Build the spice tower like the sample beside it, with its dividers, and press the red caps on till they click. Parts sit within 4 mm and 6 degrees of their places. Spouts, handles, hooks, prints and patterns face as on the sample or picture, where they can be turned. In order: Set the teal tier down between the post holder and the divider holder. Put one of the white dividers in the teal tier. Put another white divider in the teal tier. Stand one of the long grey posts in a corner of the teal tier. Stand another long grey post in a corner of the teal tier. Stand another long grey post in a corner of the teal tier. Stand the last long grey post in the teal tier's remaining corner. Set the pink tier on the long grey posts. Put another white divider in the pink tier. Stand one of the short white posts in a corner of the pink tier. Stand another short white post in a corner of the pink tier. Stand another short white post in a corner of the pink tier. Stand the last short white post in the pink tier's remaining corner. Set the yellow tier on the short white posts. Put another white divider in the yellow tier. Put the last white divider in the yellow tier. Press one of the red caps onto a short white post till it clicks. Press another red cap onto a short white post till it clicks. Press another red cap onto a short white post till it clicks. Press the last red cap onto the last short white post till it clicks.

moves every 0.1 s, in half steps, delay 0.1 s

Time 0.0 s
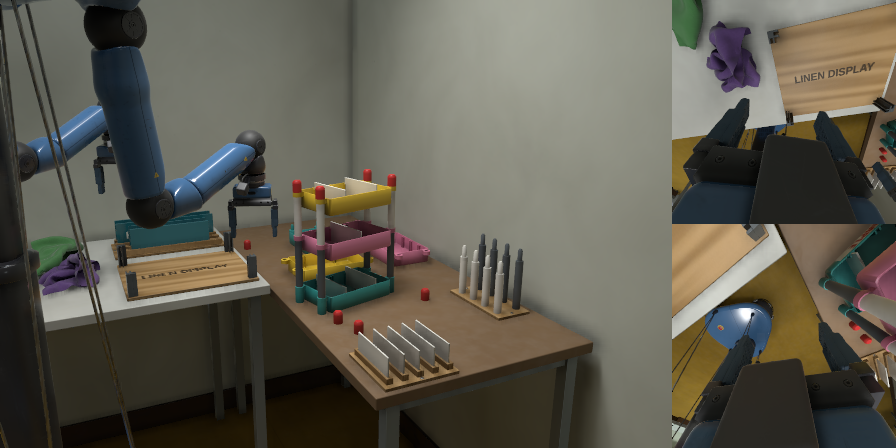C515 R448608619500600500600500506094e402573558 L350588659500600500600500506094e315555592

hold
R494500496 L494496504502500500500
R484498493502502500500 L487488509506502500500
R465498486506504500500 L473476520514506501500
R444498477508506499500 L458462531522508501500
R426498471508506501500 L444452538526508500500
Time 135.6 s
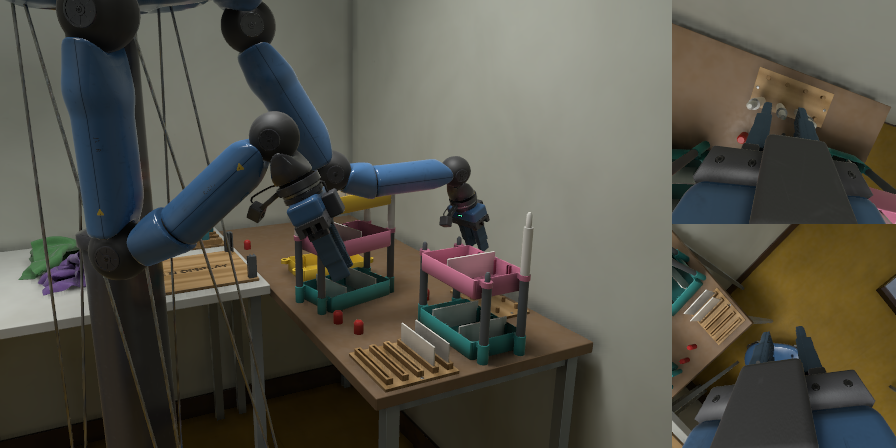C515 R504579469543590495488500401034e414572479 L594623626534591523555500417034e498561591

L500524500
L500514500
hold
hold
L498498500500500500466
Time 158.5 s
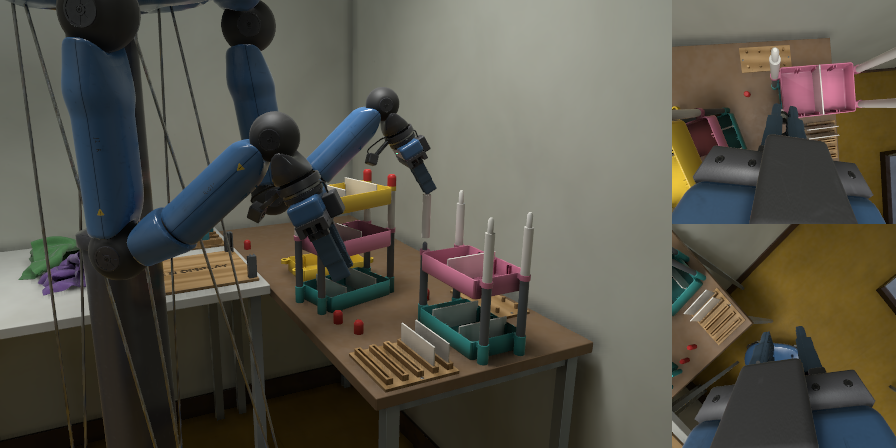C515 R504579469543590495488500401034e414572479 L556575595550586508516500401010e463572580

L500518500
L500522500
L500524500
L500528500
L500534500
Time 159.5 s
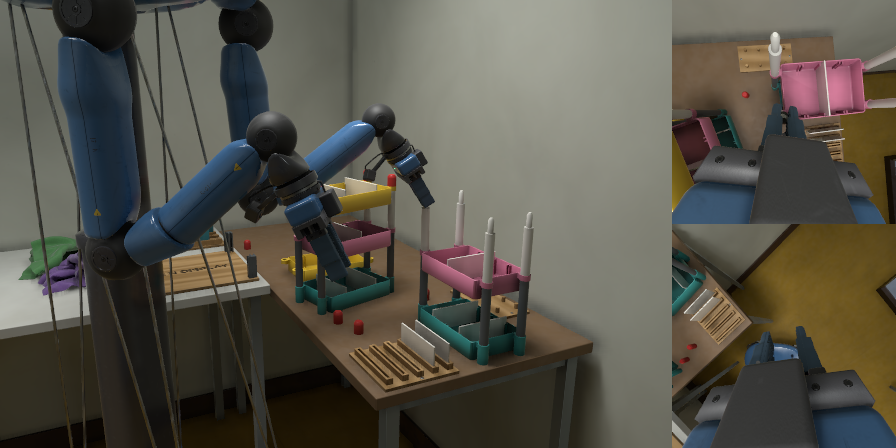C515 R503579468544590495488501401034e414572479 L556582595552585509516501401010e458572580

L504504502
L502502500
L500502500
hold
hold
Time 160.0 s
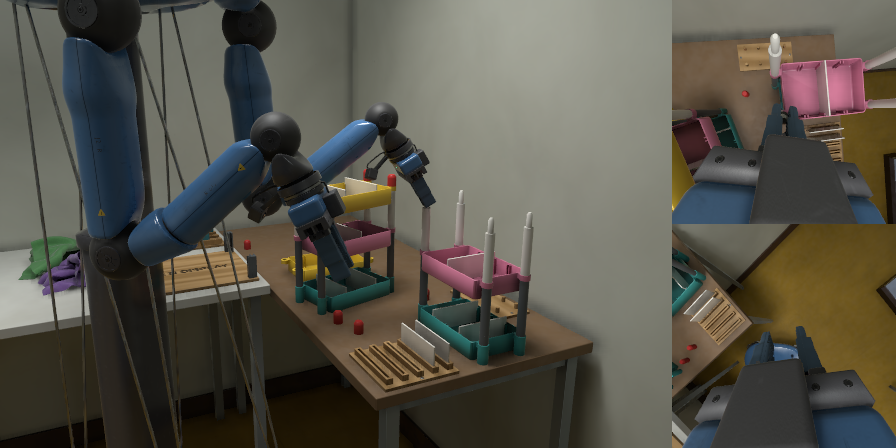C515 R504579469543590495488500401034e414573479 L557582595550586508516500401010e459572580

L500502500500500500524
hold
hold
hold
hold
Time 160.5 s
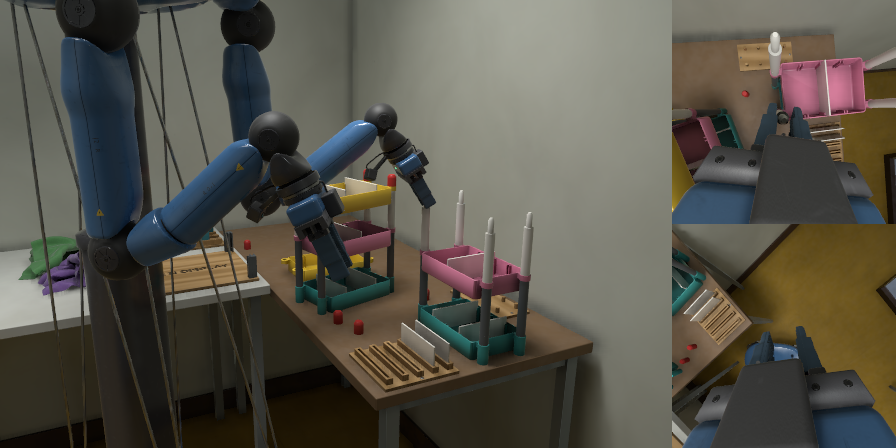C515 R504579469543590495488500401034e414572479 L557583595550586508516500401034e459572580

hold
L498496500
L498486500
L500472500500500500496
L506456504502500496500
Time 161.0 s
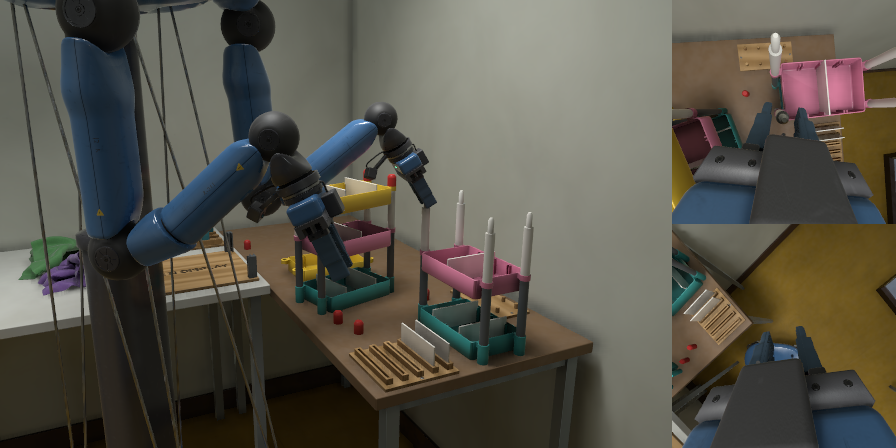C515 R504579469543590495488500401034e414572479 L556580595550586508516500401034e461572580

L511448509503498488500
L515452517503496478500
L521458521504496470500
L524460525508496467500
L522460525508494465500
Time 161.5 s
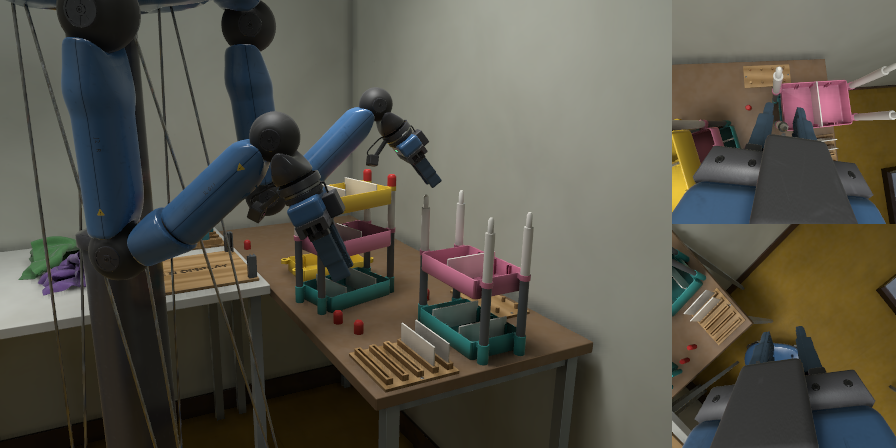C515 R504579469543590495488500401034e414572479 L561568599565575512518500402030e460572580

L521462523506494468500
L519466521506496472500
L513474515507498478500
L509484509503498486500
L504492506502498494500
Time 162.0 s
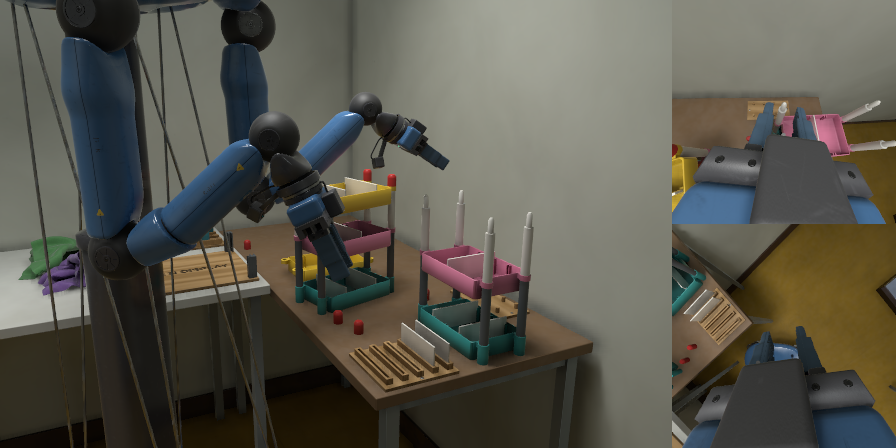C515 R504579469543590495488500401034e414572479 L566559604581555519522501402030e454572579

hold
hold
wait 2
L500502500
hold
hold
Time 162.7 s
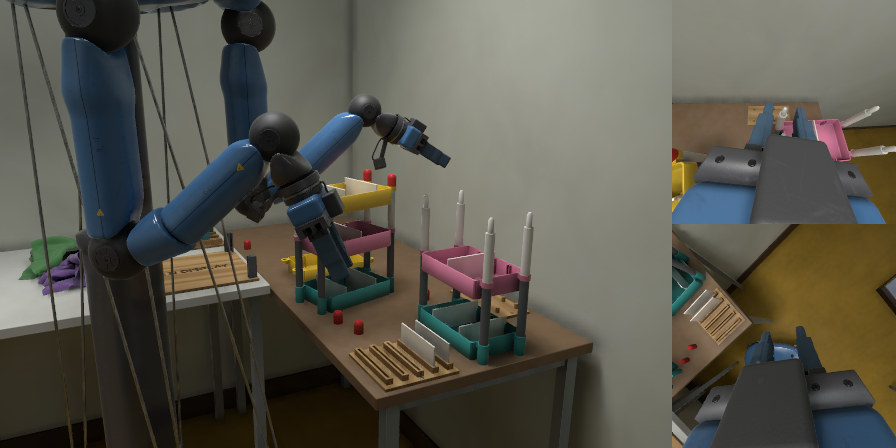C515 R504579469543590495488500401034e414572479 L566559605582554519523501403030e454572579

hold
B500500503
B500500510
B499500521
L500500500 B498499532
B497498542
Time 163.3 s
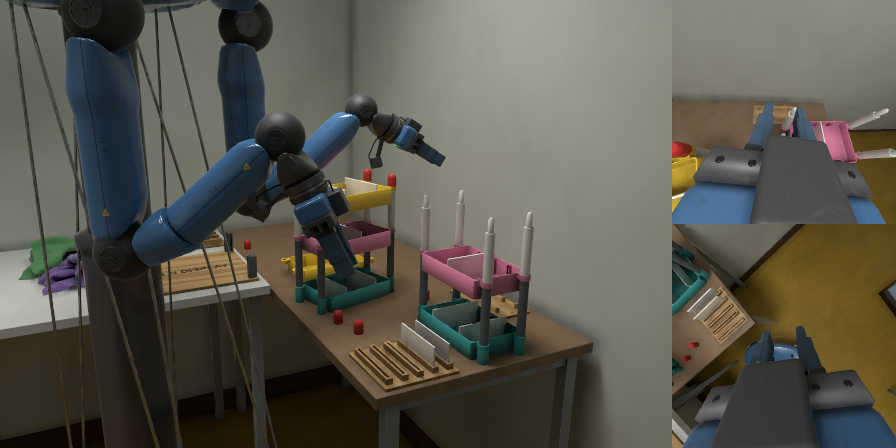C515 R508579474543590498494500400034e417572479 L561559614581554524529501404030e451572581

B496498551
B496498559
B495498565
B495497571
B495497574
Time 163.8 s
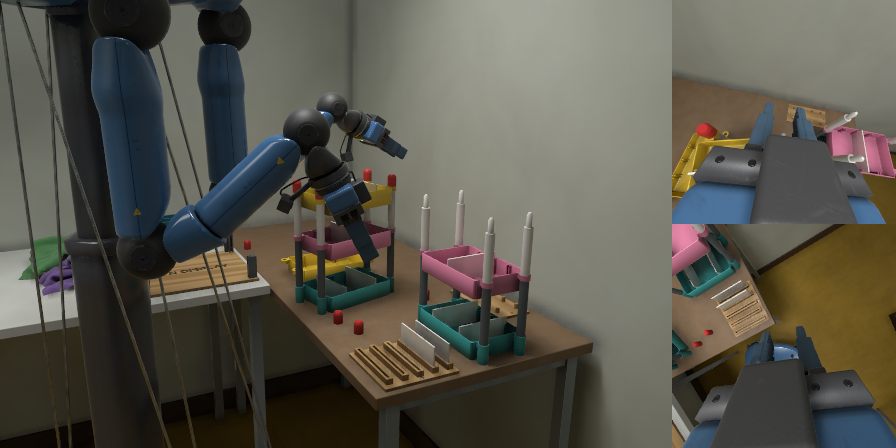C515 R517579497543590508518500402034e428572480 L536559645573554543550501414030e437572587

B495497576
B495497576
B495497575
B495497572
B495497568
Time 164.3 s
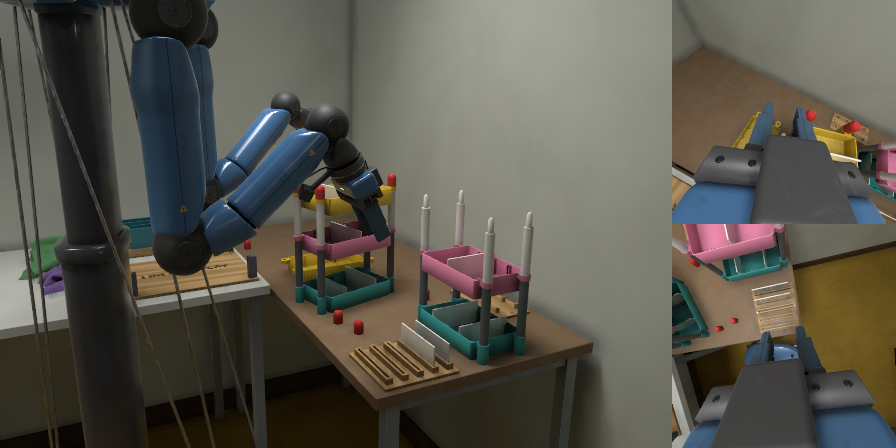C515 R521579526539590520545500411034e440572485 L497559674557554562573501432030e418572590

B496497562
B497498555
B497498546
B497499536
B498499526
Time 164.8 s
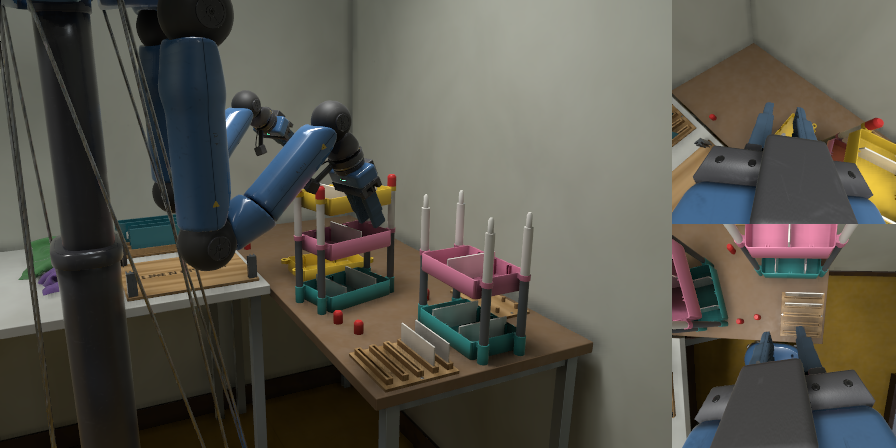C515 R519579547534590527562500422034e448572490 L466559687544554572585501447030e405572588

B499500516
hold
hold
hold
hold
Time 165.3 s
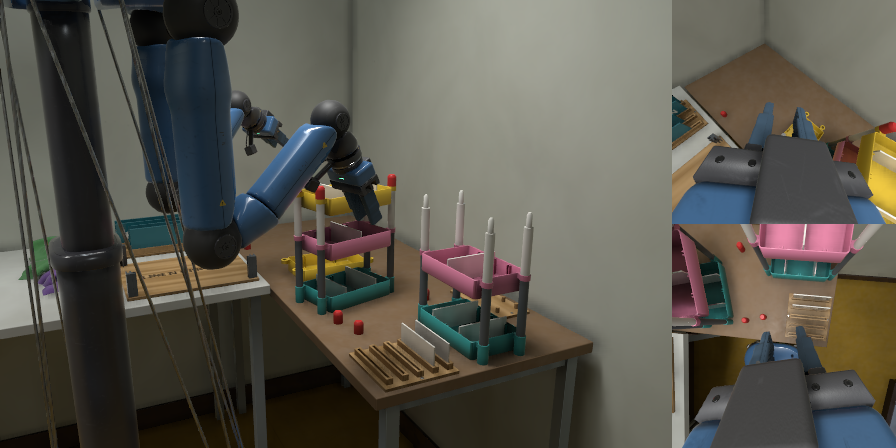C515 R518579550533590528564500423034e449572491 L461559688542554573587501450030e404572588

hold
hold
L500510498496496500500
L502524498492492503500
L504546496488486505500
L503564492482480507500
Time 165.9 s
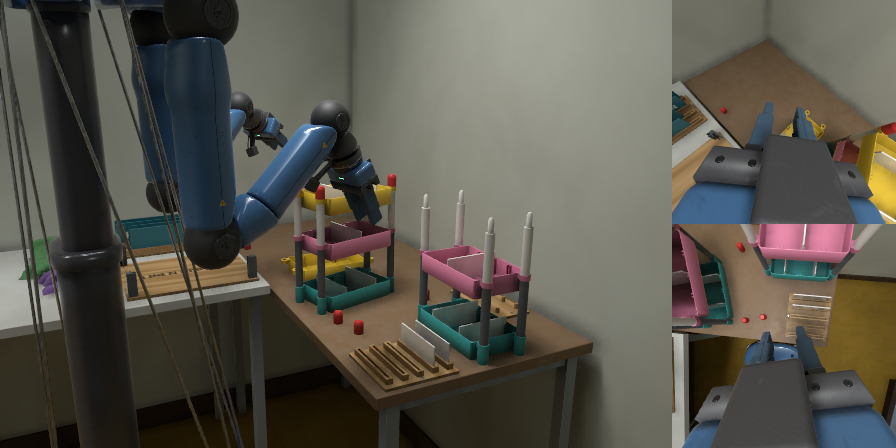C515 R518579550533590528564500423034e449572491 L462563688538557573589500454030e403572588

L505574488478476507500
L505578490476476508500
L505580490476476508500
L505580488476474508500
L507580486474474506500
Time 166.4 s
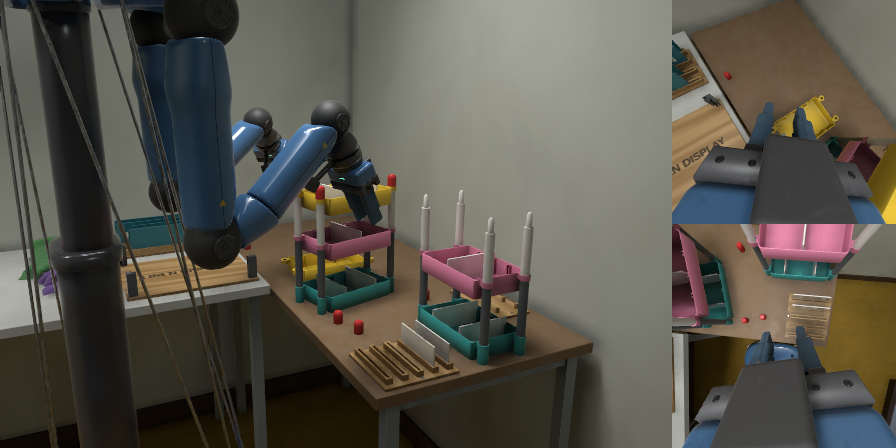C515 R518579550533590528564500423034e449572491 L463584685517574565597499475030e406572591

L509580485474474504500
L507578486476474502500
L507578486476476500500
L509578485474476500500
L509578485474474500500
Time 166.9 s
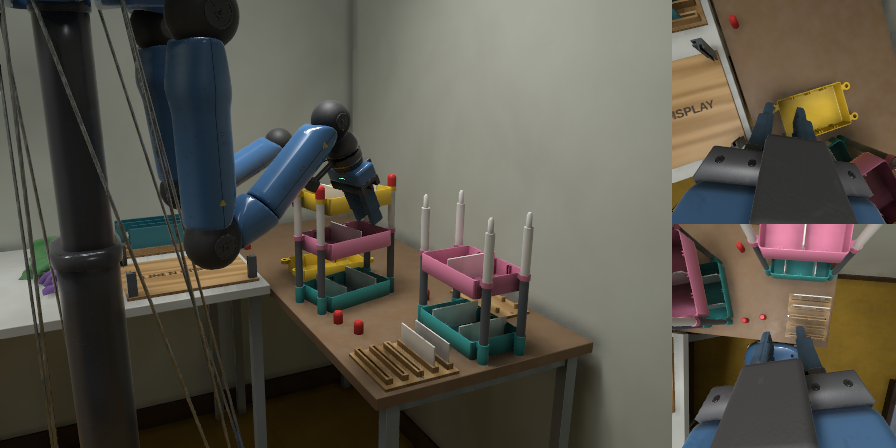C515 R518579550533590528564500423034e449572491 L465607681501588548600499501030e411572597

L509578485476474498500
L511576485476476496500
L511576485476476494500
L511576485476474494500
L511570485478476493500
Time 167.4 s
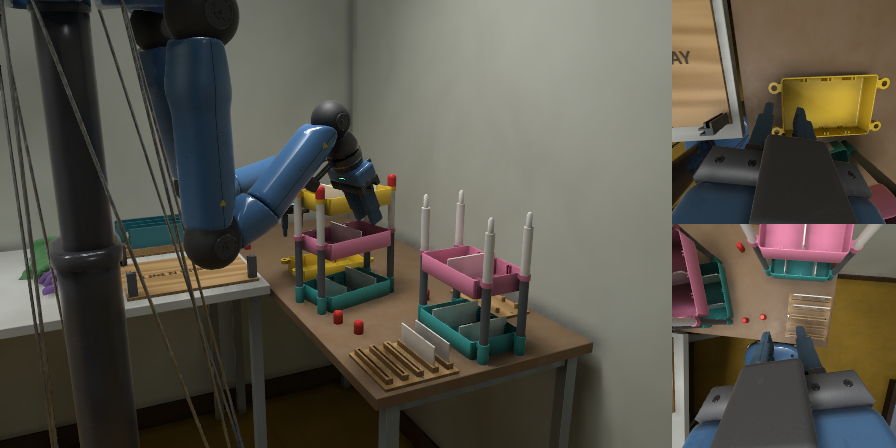C515 R518579550533590528564500423034e449572491 L468629677494597525597499526030e418570604

L511564485480478493500
L507546490486484495500
L504526494492490497500
L502512496
hold
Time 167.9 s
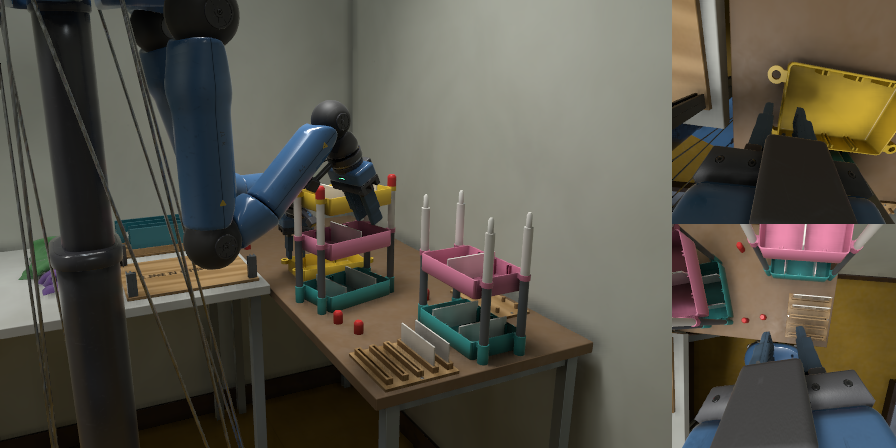C515 R518579550533590528564500423034e449572491 L470642674495599510591500541030e421569609

hold
hold
hold
L500514500498500500500
L498528500
L498540500
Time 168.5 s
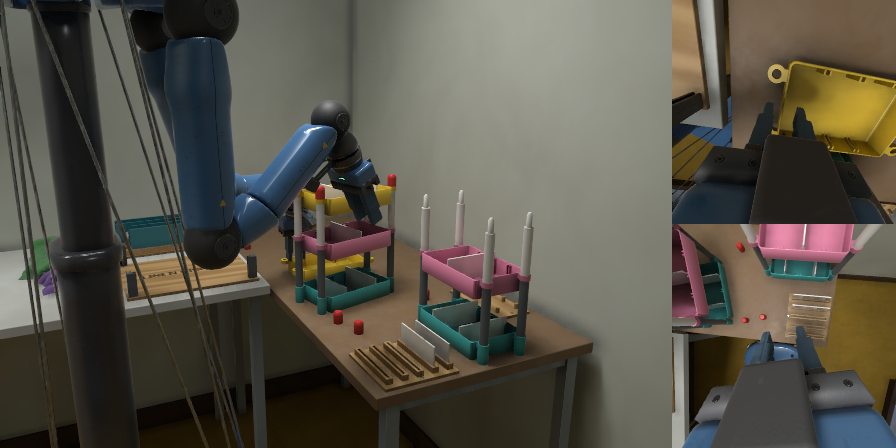C515 R518579550533590528564500423034e449572491 L470644674495599509591500541030e422569610

L498548500
L500542500
L500528500
L500514498
hold
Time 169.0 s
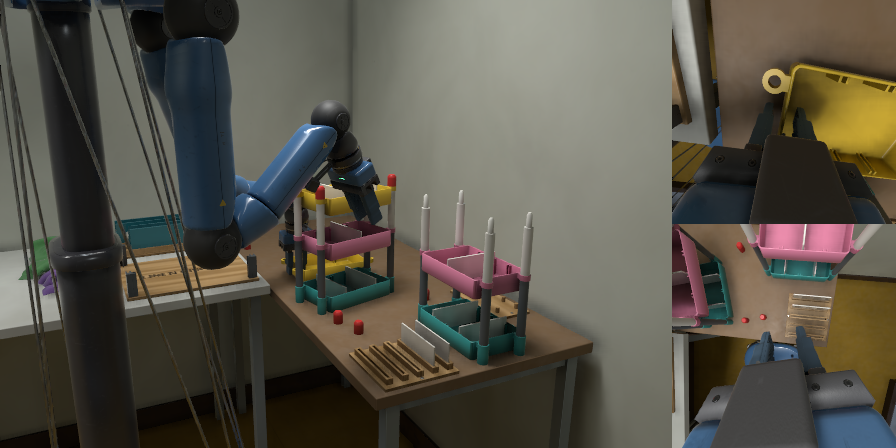C515 R518579550533590528564500423034e449572491 L470655674495599509591501541030e424568612

L500500500500500498500
L500500500500500498470
hold
hold
hold
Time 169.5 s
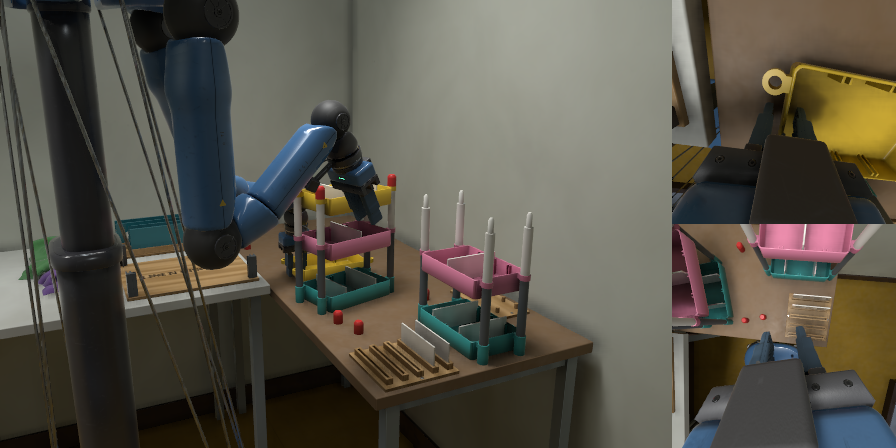C515 R518579550533590528564500423034e449572491 L470655674496600509591500541024e423568612

hold
hold
hold
hold
L500484500
L500466502
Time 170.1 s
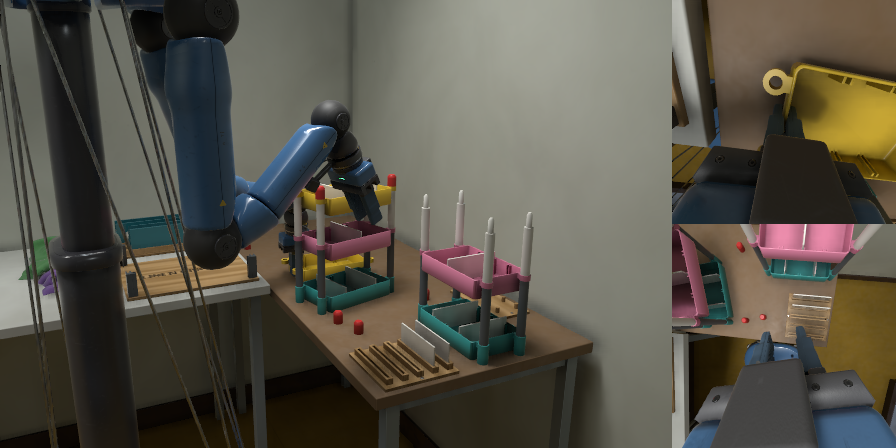C515 R518579550533590528564500423034e449572491 L470655674496600509591500541007e423568611

L511444509502504500500
L521424517504508500500
L534410526504514500500
L542408531504518500500
L544408535504518498500
